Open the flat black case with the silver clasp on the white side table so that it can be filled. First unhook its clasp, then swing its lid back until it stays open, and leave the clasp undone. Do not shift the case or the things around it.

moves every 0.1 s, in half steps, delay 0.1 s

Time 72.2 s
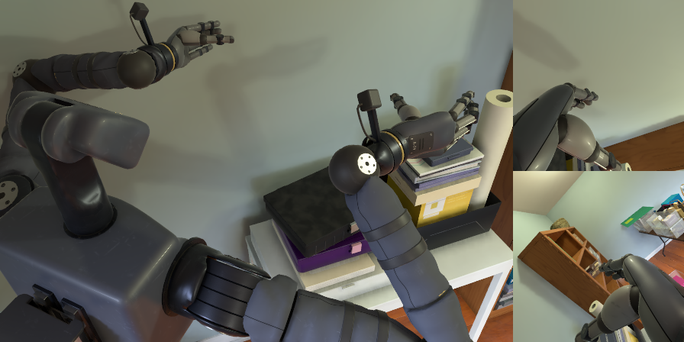C541 R568613422528509596596490473096t515488623i521606624m504606625r487607622l472604602e561668334 L476610493595505532532483407096t515512623i521394624m504394625r487393622l472396602e370628484

hold
R500504500 L500504500
R500514500e500514500 L500514500e500514500
R500526500e502526499 L500526500e500528500
R500538500e500538500 L498538501e500540500
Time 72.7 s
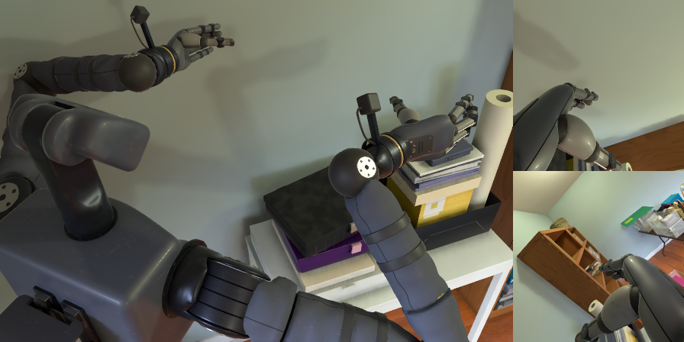C541 R568616422528509596596490473096t515488623i521606624m504606625r487607622l472604602e561671335 L476614492595505532532483407096t515512623i521394624m504394625r487393622l472396602e370632484

R500548500e497552504 L500548500e498544501
R500552500e497556504 L500550500e498546501
R500548500e498550501 L500548500e500546500
R500542500e500542500 L500542500e500544500
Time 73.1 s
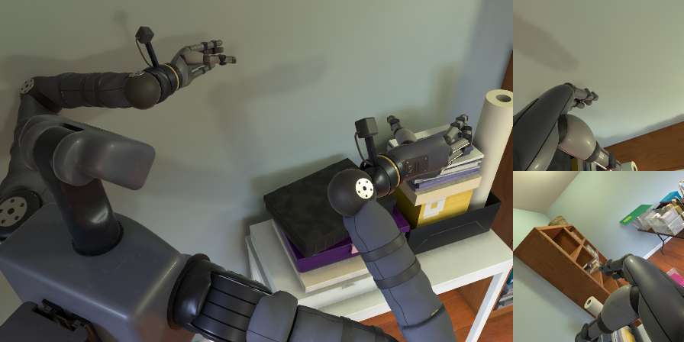C541 R569627422528509596596490473096t515488623i521606624m504606625r487607622l472604602e561683335 L476625493595505532532483407096t515512623i521394624m504394625r487393622l472396602e370642484

R499542498e500542500 L500542500e500542500
R499540498e500540500 L500542500e500542500
R500542500e500542500 L500542500e500542500
R500542500e500540500 L498542501e500542500
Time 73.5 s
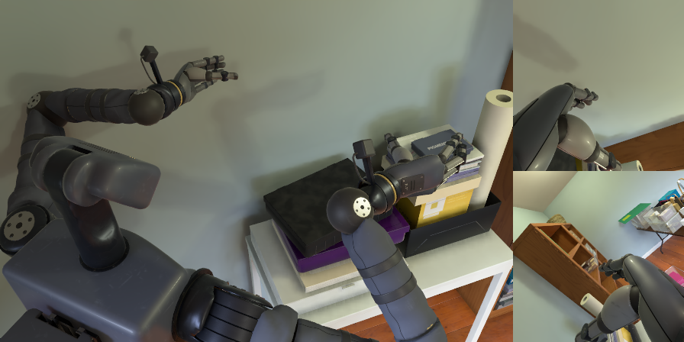C541 R568636422528509596596490473096t515488623i521606624m504606625r487607622l472604602e561692335 L476634493595505532532483407096t515512623i521394624m504394625r487393622l472396602e370651484

R500540500e500538500 L498540501e500542500
R500538500e500538500 L499540498e500540500
R500538500e500538500 L499538498e500538500
R500532500e501528497 L500530500e502534499
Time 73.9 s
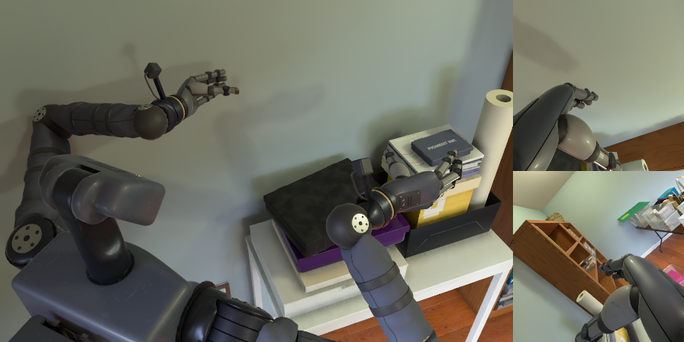C541 R568645422528509596596490473096t515488623i521606624m504606625r487607622l472604602e561701335 L476643493595505532532483407096t515512623i521394624m504394625r487393622l472396602e370660484

R500518500e504512495 L500518500e502526499
hold
R497500499
hold
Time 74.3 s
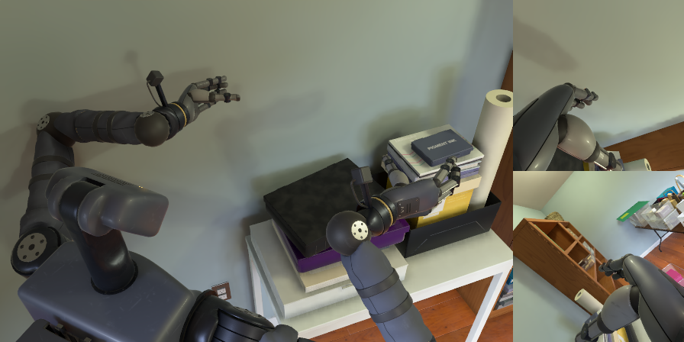C541 R569647422528509596596490473096t515488623i521606624m504606625r487607622l472604602e561702334 L476645493595505532532483407096t515512623i521394624m504394625r487393622l472396602e370663484

hold
hold
R499526514502492487500t500506501i500494501m500493500r500493500l500495503 L519520501501504506500
R500554530502484474500t500512501i500488501m500488500r500488500l500491505 L542542503503508514500
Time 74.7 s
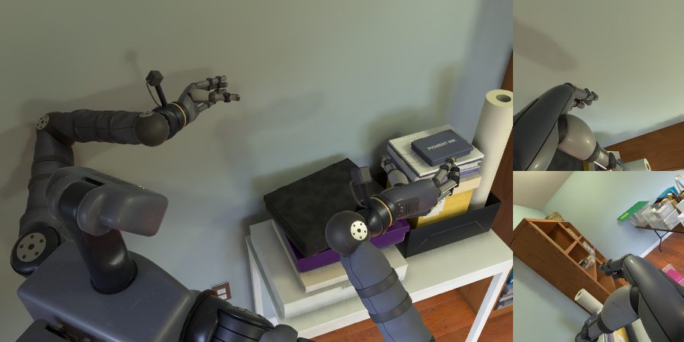C541 R568649423525507596596486476096t515489623i521604625m504605625r488605622l472604603e560708335 L477647492595507531531484406096t515512623i521394624m504394625r487393622l472396602e371664484

R505578540501480463500t500511501i500487501m500488500r500488500 L561562504502510521500
R505590545501476454500t500513500i500488500m500488500r500488500l501490504e414638471 L573574505502512526500
R501596545496476450500t500512500i500489500m500488500r500488500l501490503e414604453 L573578502505514527500
R497596545493476447500t500512500i500489500m500488500r500488500l501491502e432562452 L569578502505514527500
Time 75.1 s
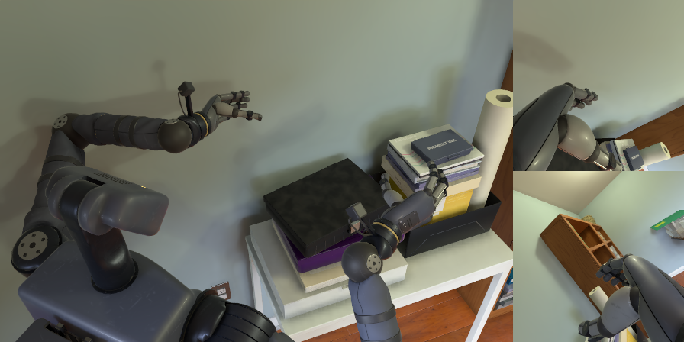C541 R568668433510503599589456492068t515505624i521588626m504589625r488589622l473591608e544735331 L492663493595523522525492403096t515512623i521394624m504394625r487393622l472396602e381667486

R495594546489476449500t500506500i500498500m500499500r500494500l500494501e457528457 L567580503503514528500
R496596548484476452500t501518498i500492499m500496499r500496500l500495500 L568584505503514528500
R497596549480476454500t500501500i500499500m500499500 L567586507503514528500
R497594549478476455500t501514498i500490499m500493499 L565586507506514528500
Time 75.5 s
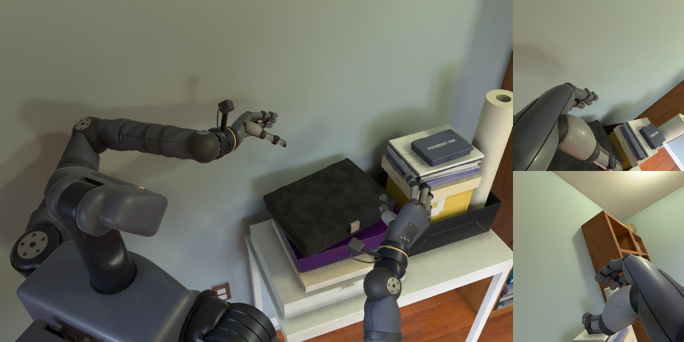C541 R567689444495514599566427514047t516519624i521579625m504583625r488582622l473583609e539737323 L507682494590542513515499401096t515512623i521394624m504394625r487393622l472396602e392671486

R496592548476476454500t499494500i500501500m500498500 L560588507505514527500
R496592548472474456500t500496500 L556590507503514528500
R494592548471474459500t499492501 L552592509503514528500
R493590547471474461500 L550594510505514527500e553518488
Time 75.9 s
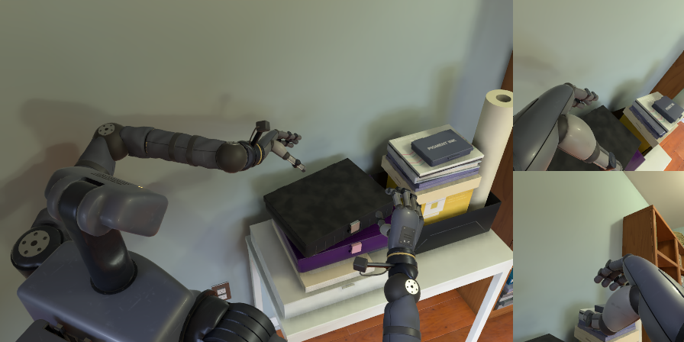C541 R565711454485537592534415540050t515515624i521580625m504581625r488581622l473582609e548727325 L520703495580560506503505400096t515512623i521394624m504394625r487393622l472396602e404675484

R493590547467472463500 L546598510505514527500e553516485
R494590544467472463500e548442552 L540598511503512528500e551524485
R493590542466472466500e537458562 L532600513503512528500
R493590542465470469500e528470571 L524600512505514527500
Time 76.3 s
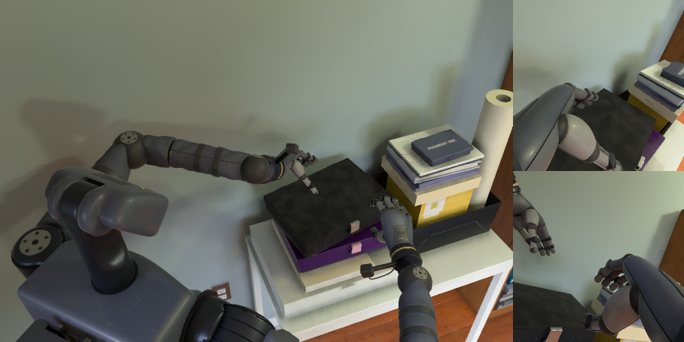C541 R562732463479563575500423564052t515513624i521580625m504581625r488581622l473582609e557716336 L528725497566575500491508401096t515512623i521394624m504394625r487393622l472396602e415681481

R495580537467472472500e520480568 L515590512505512522500
R491568530473476478500 L508576511503510519500
R491552521477482483500 L502560508502508517500
R492536515485488488500 L498542505502504512500
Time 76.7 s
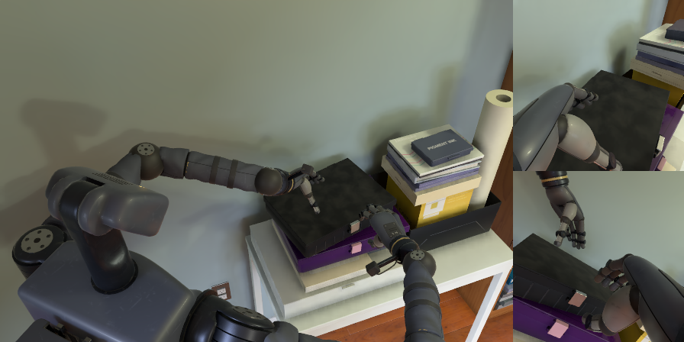C541 R561749469479580556474440576052t515513624i521580625m504581625r488581622l473582609e560714349 L530743499553585497482508402096t515512623i521394624m504394625r487393622l472396602e421687478

R497518508492494493500 L498524501501502506500
hold
hold
hold
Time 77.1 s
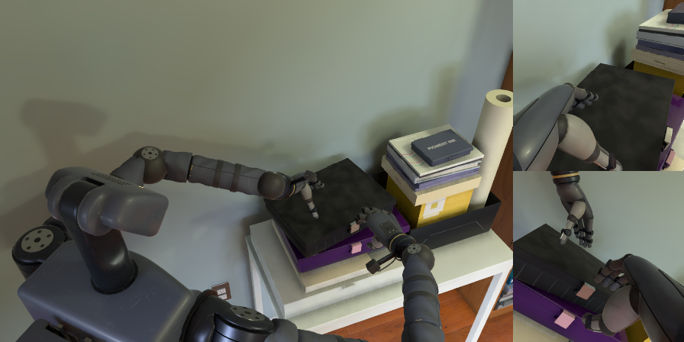C541 R561751470480583552470444578052t515513624i521580625m504581625r488581622l473582609e560714352 L530746500550586497481508402096t515512623i521394624m504394625r487393622l472396602e422688477

hold
R498500501
R494510514 L500508504
R485528540500498500500 L503526510
R484536547 L506534511
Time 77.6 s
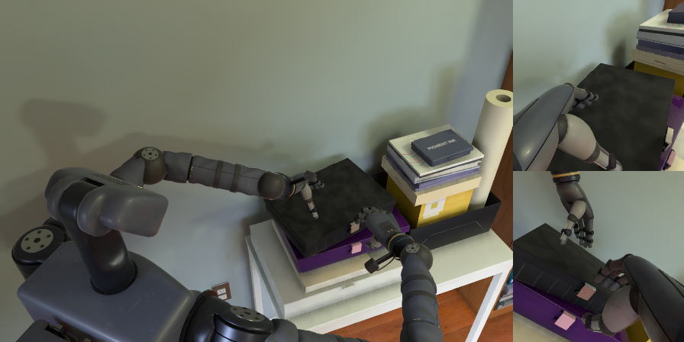C541 R560753473480583552470444577052t515513624i521580625m504581625r488581622l473582609e560714353 L530748500551586497481508402096t515512623i521394624m504394625r487393622l472396602e423688477

R490532528 L504528507
R496524509 L500516500
R498520501 L498508496
R500520496m500500501 L498506496
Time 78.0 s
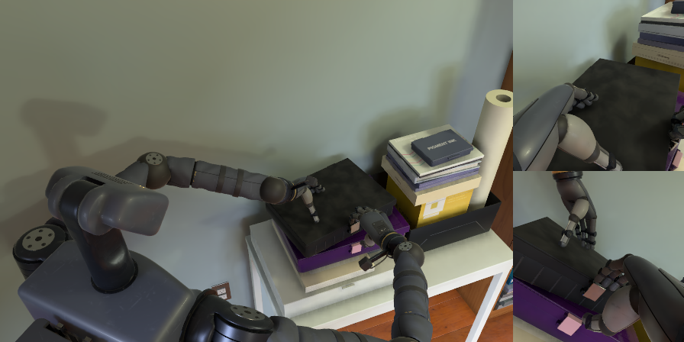C541 R558759478480582553470443577053t515513624i521581625m504582625r488581622l473582609e558720361 L531753501551586497480509402096t515512623i521394624m504394625r488392621l472396602e424692476

R502520495m500498501
R506518490
R509516486i500497501m500495501 Lr499502501
R509516484i500495500m500492500
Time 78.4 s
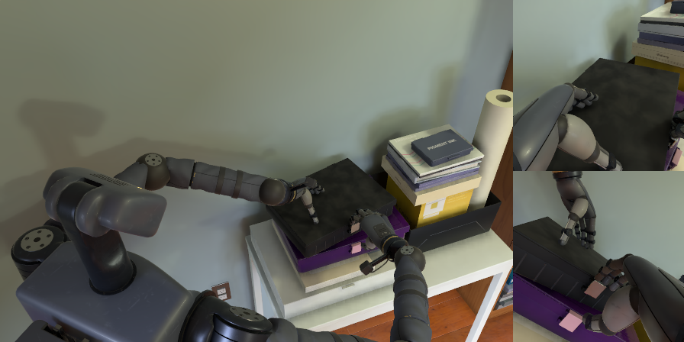C541 R559760476480582554470443576058t515513624i521584625m504587626r488581622l473582609e558720359 L531753501551586498480509402096t515512623i521394624m504394625r489392621l472396602e424692476

R511516483i500494500m500489499 Lr498502501
R511522483i500493500m500487499
R509530486i500493500m500487498
R511522499498504501500m500491499 Lr498502500
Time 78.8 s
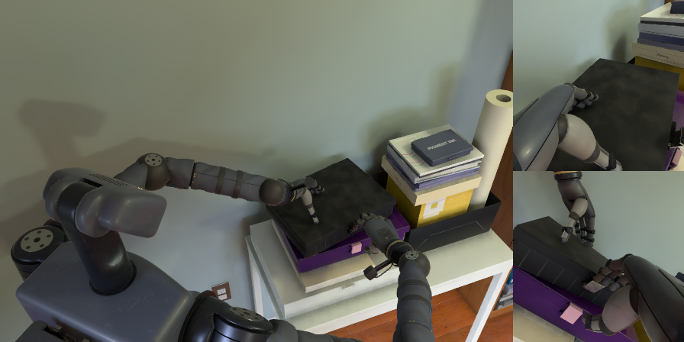C541 R561761472480582554470442576051t515513624i521582625m504577625r488581622l473582609e558721356 L531753501551586498480509402096t515512623i521394624m504394625r488392622l472396602e424692476

R518502513505510504500i499494500m500501500
R514468527514514506500m500505500 Lr498503501
R498448530519514506500i500502500 Lr498503501
R485450531520514503500i500504500m500504500
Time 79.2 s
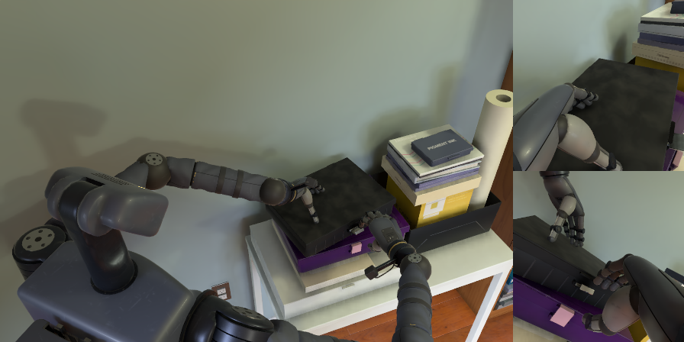C541 R563756477481575563479434572049t515513624i521576625m504579625r488581622l473582609e556723356 L531753501551586498481509402096t515512623i521394624m504394625r488394622l472396602e424692476

R481466533518516504500
R481484528516514505500 Lr498502501
R488494520513508502500
R494500510507504501500
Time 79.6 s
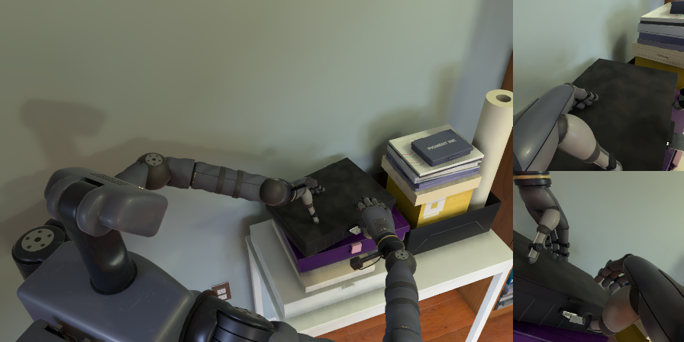C541 R559751483486567572487426566052t515513624i521580625m504581625r488581622l473582609e554727357 L531753501551586498480509402096t515512623i521394624m504394625r488393621l472396602e424692476

R498502505 Lr497502501
hold
hold
L499506503
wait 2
R501502502
Lr498501500
hold
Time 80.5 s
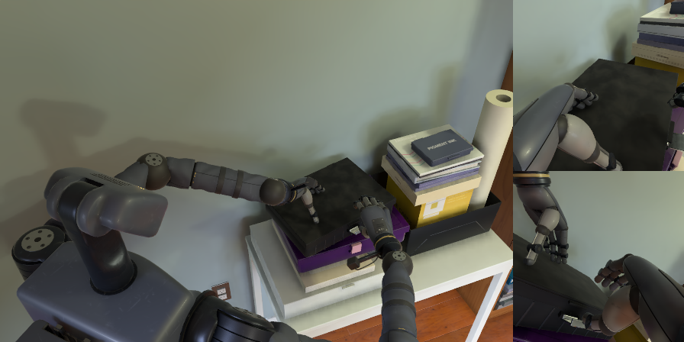C541 R559751484487566574488425565052t515513624i521580625m504581625r488581622l473582609e553730357 L531753501551586498480509402096t515512623i521394624m504394625r488393621l472396602e424692476

hold
R494508514503500501500
R487516527505500502500
R487516527505500502500
R490510519507500501500
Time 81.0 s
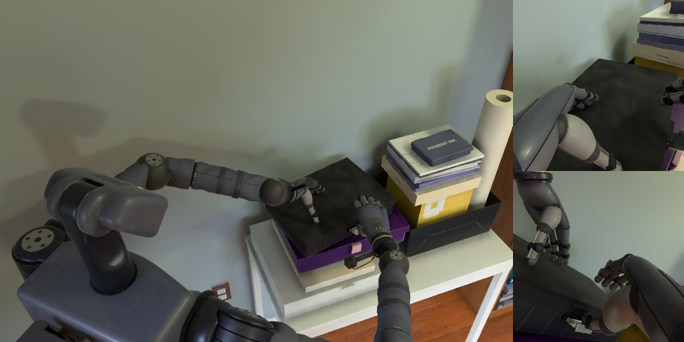C541 R557753488486563576489423562052t515513624i521580625m504581625r488581622l473582609e550734362 L531753501551586498480509402096t515512623i521394624m504394625r488393621l472396602e424692476

R492506511510500502500
R494504506511500503500 L498502501
R498498501520500503500 L494482497
R499496494532500506500t501501500 L488456490
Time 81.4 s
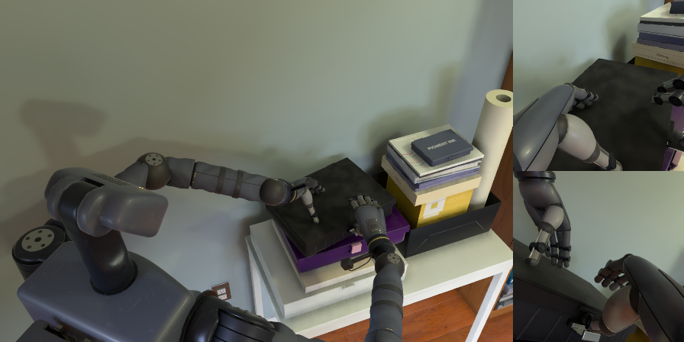C541 R556753490485555582490416554053t515512624i521580625m504581625r488581622l473582609e544740364 L530752501550586498481509402096t515512623i521394624m504394625r486394622l472396602e423691477

R501494488538500507500 L478434471r500500501
R501494486538500507500 L468428452r501499500
R501494486538502507500 L462436436r502499500
R501496488538502507500t501503500 L458448429
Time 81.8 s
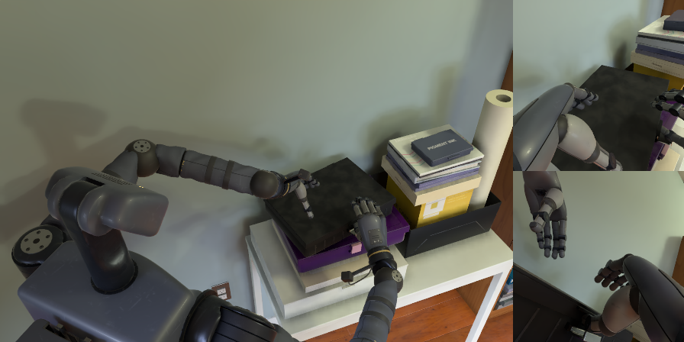C541 R556751487483528594495404528055t515511624i521580625m504581625r488581622l473582609e532751368 L524737491551586498481509402096t515512623i521394624m504394625r487393622l472396602e417682480

R501496488535500506500t500504500 L455458424
R502494490532500506500t500505500 L455468420
R500488496522500504500t500506500 L453474416
R498482501 L453478414
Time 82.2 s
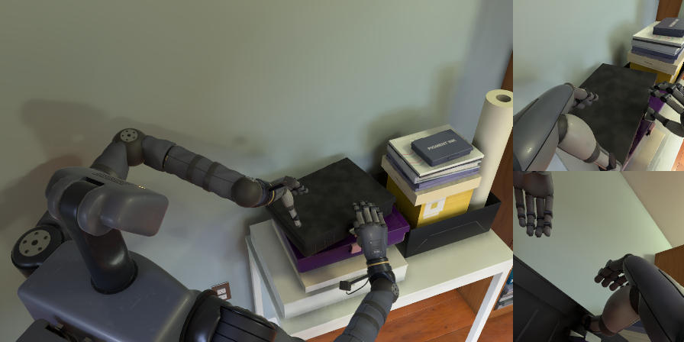C541 R557749485483506598499400505054t515511625i521580625m504581625r488581622l473582609e526753375 L514730474551586498481509402096t515512623i521394624m504394625r488393622l472396602e412675482

R499472503500498500500t501506499 L453484414
R497468504496498500500t501505499 L454488413
R497466504 L461490421
R496466502 L465494435
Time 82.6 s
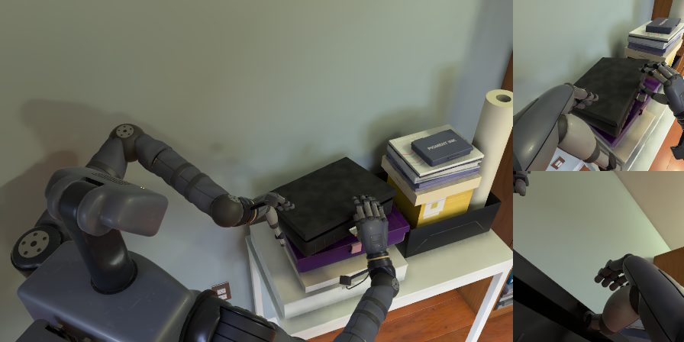C541 R556743486482507598499400507049t515516624i521580625m504581625r488581622l473582609e528753373 L504727456551586498481509402096t515512623i521394624m504394625r488393622l472396602e413672481

R498478501t500501500 L474498450
L480498463
Rt500500501 L489498479
Rt500500501
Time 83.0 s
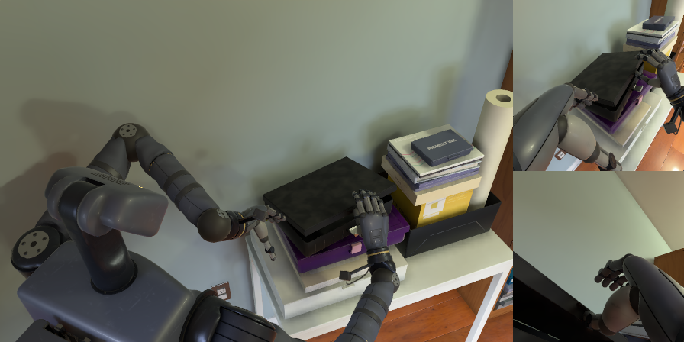C541 R556740486482507598499400507050t515516624i521580625m504581625r488581622l473582609e528753372 L499726448551586497481508402096t515512623i521394624m504394625r488393622l472396602e415671480

Rt500499501
Rt500499500
R498496501t500499500
R497484506
R495468512t500499500
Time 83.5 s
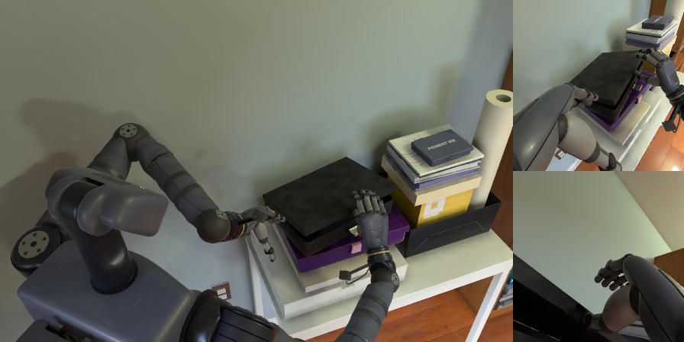C541 R556739487482507598499400507052t515513625i521580625m504581625r488581622l473582609e528752372 L500726448551586497481508402096t515512623i521394624m504394625r488393622l472396602e415671480

R491446516499500498500
R486430521e507492505
R483420527500502500500
R477416534498504501500t500501499
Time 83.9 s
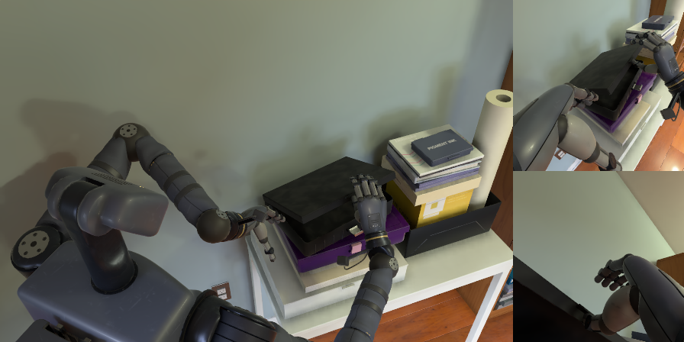C541 R554724492482507598499400507053t515512625i521580625m504581625r488581622l473582609e530751374 L499726448551586497481508402096t515512623i521394624m504394625r488393622l472396602e415671480

R472418542497504499500t500502499
R471422547
R466426552500504500500
R463432558498504501500
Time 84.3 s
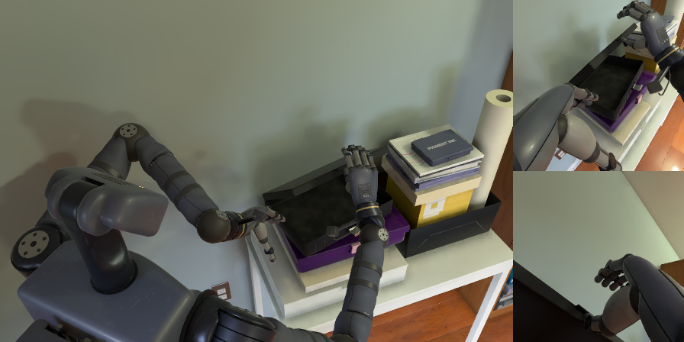C541 R547707502485509598499400509052t515513624i521580625m504581625r488581622l473582609e533746381 L500726448551586497481508402096t515512623i521394624m504394625r488393622l472396602e415671480

R459438564497504499500
R459444567t501502500
R456452571498504501500
R455460573497504499500t501502501
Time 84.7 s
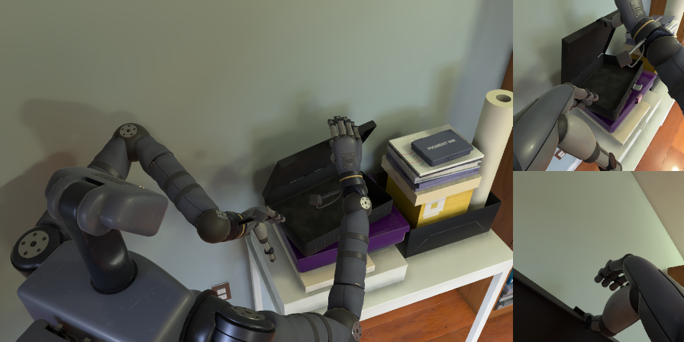C541 R538695517487510599499401510052t515513624i521580625m504581625r488581622l473582609e531739395 L499726448551586497481508402096t515512623i521394624m504394625r488393622l472396602e415671480

R452468577497504499500
R452476577
R458484565500504500500
R466492552t500499500
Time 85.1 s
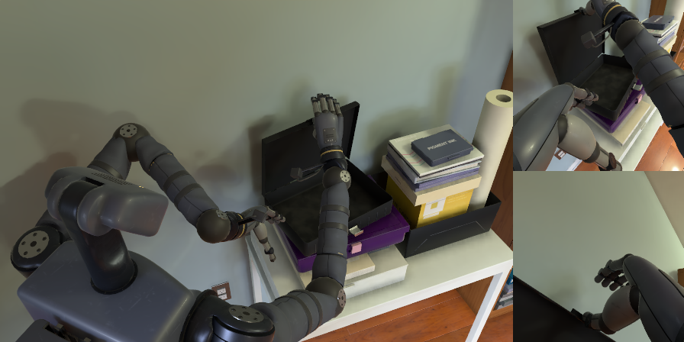C541 R529689534490512599499401512050t515515625i521580625m504581625r488581622l473582609e523732410 L499726448551586497481508402096t515512623i521394624m504394625r488393622l472396602e415671480

R477498537
R484498526
R491500516
R494500510
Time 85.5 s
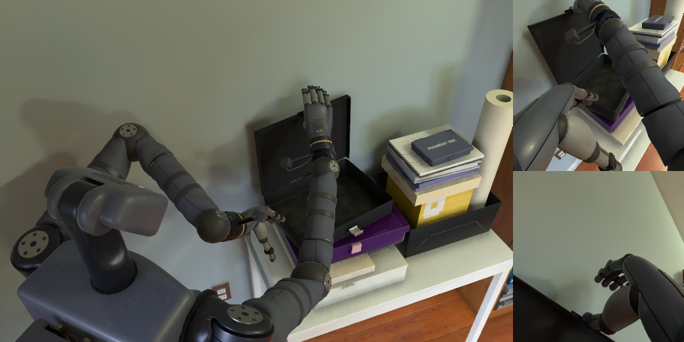C541 R525689540490512599499401512051t515514625i521580625m504581625r488581622l473582609e518729416 L499726448551586497481508402096t515512623i521394624m504394625r488393622l472396602e415671480

hold
hold
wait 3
R501500497
hold
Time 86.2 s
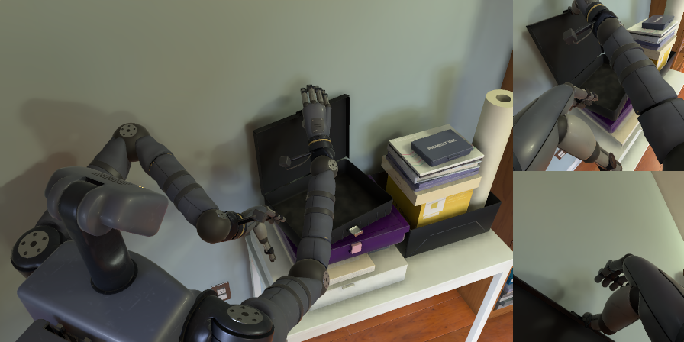C541 R524689541490512599499401512051t515514625i521580625m504581625r488581622l473582609e517728417 L499726448551586497481508402096t515512623i521394624m504394625r488393622l472396602e415671480

hold
hold
R509496482495500498500t500491500i500509500m500508500r500508500l500508499
R516496462490500498500t500483500i500517500m500516500r500516500l499515497
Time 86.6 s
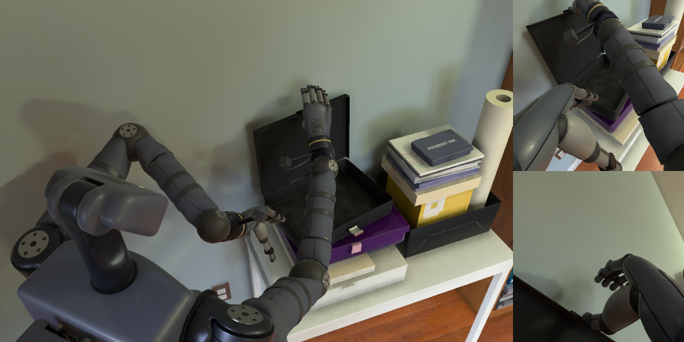C541 R524689540490512599499401512052t515514625i521580625m504581625r488581622l473583609e517729416 L499726448551586497481508402096t515512623i521394624m504394625r488393622l472396602e415671480

R524498438486500499500t500476498i500524499m500523500r500523500l499520494
R522498421484500499500t500481498m500519500l499514494
R515496413486500499500r500511499
R508498412486498499500l500504498
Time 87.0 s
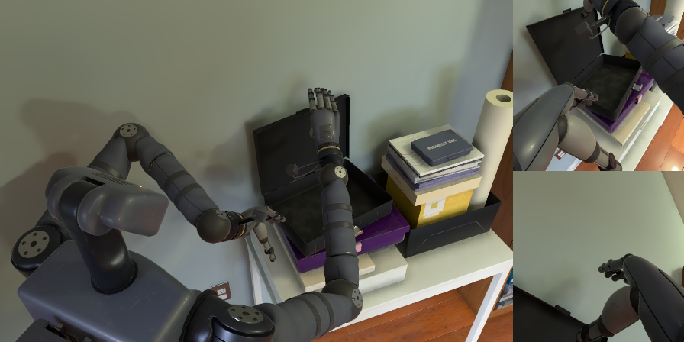C541 R530688523491524597498403524096t515488623i521605624m504606625r487605622l472602604e539729397 L500726448551586497480508402096t515512623i521394624m504394625r488393622l472396602e415671480

R503498412483498498500
R503498412483500498500
R501498411484500499500
R497498413486498499500e555432415
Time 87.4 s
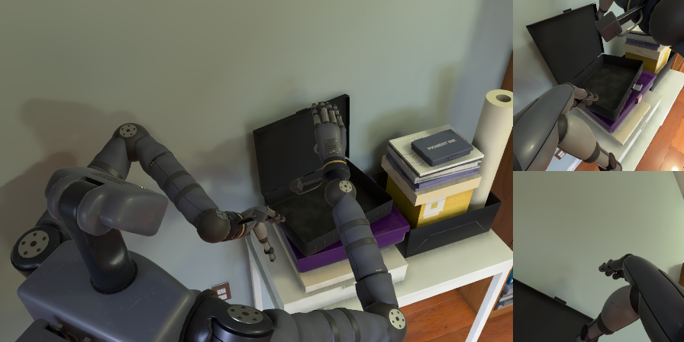C541 R530689503492536593497407536096t515487623i521605624m504607625r487607621l472605602e555718377 L499726448551586497481508402096t515512623i521394624m504394625r488393622l472396602e415671480

R496496428486498499500e542434426
R496496446487498498500
R497500472492498497500
hold
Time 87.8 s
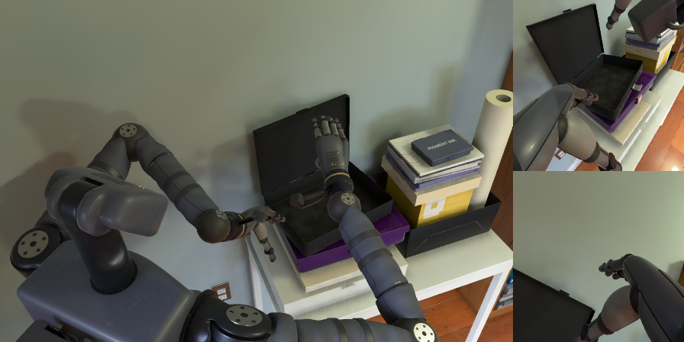C541 R529689491491544590496410543096t515487623i521605624m504607625r487607621l472605602e562708364 L499726448551586497481508402096t515512623i521394624m504394625r488393622l472396602e415671480

R501500502
hold
hold
hold
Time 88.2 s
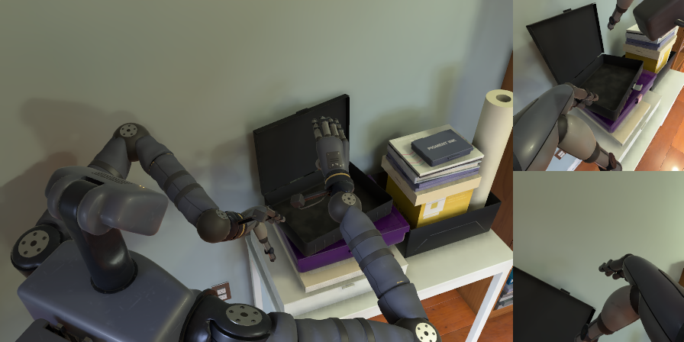C541 R529689491491544589495410544096t515487623i521605624m504607625r487607621l472605602e562707364 L499726448551586497481508402096t515512623i521394624m504394625r488393622l472396602e415671480

hold
hold
hold
hold
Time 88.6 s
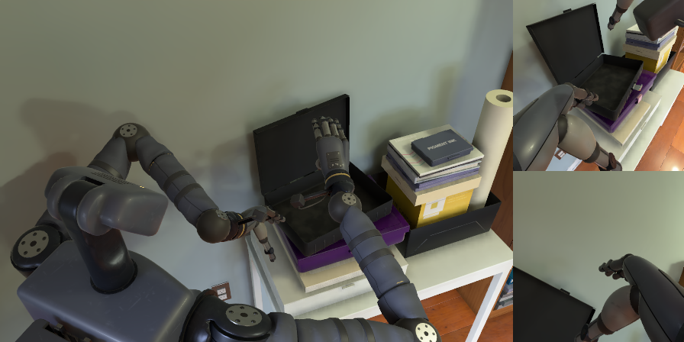C541 R529689491491544589495410544096t515487623i521605624m504607625r487607621l472605602e562707364 L499726448551586497481508402096t515512623i521394624m504394625r488393622l472396602e415671480

hold
hold
L500500500
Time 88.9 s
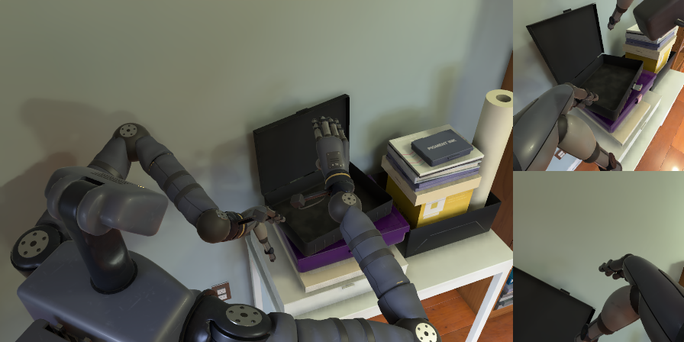C541 R529689491491544589495410544096t515487623i521605624m504607625r487607621l472605602e562707364 L499726448551586497481508402096t515512623i521394624m504394625r488393622l472396602e415671480

done
